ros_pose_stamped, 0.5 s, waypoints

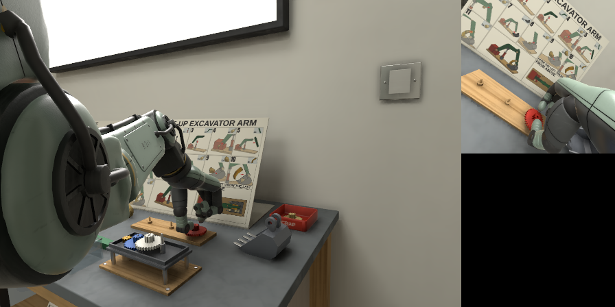R 536 327 26, 6 1 -100, 99 14 6, 11, tips 22 35 129, 23 78 130, 8 52 90, -13 49 80. Base. Camera 117 -130 280, 76 64 -14, 64 -77 -3
pose: {position: {x: 0.5355, y: 0.3267, z: 0.0259}, orientation: {x: 0.655, y: 0.755, z: 0.024, w: 0.022}}
gripper: {position: 0.0112}
thumb: {thumb_x: 0.0219, thumb_y: 0.0348, thumb_z: 0.1287}
index: {index_x: 0.0233, index_y: 0.0777, index_z: 0.1303}
middle: {middle_x: 0.0078, middle_y: 0.0524, middle_z: 0.0896}
ring: {ring_x: -0.0134, ring_y: 0.0486, ring_z: 0.0797}
base: {forward: 0.0000, left: 0.0000, turn_left: 0.000}

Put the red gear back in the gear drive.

pose: {position: {x: 0.5349, y: 0.3262, z: 0.0194}, orientation: {x: 0.655, y: 0.755, z: 0.024, w: 0.023}}
gripper: {position: 0.0031}
thumb: {thumb_x: 0.0219, thumb_y: 0.0391, thumb_z: 0.1287}
index: {index_x: 0.0238, index_y: 0.0686, index_z: 0.1305}
middle: {middle_x: 0.0077, middle_y: 0.0525, middle_z: 0.0891}
ring: {ring_x: -0.0134, ring_y: 0.0486, ring_z: 0.0798}
base: {forward: 0.0001, left: 0.0000, turn_left: 0.000}
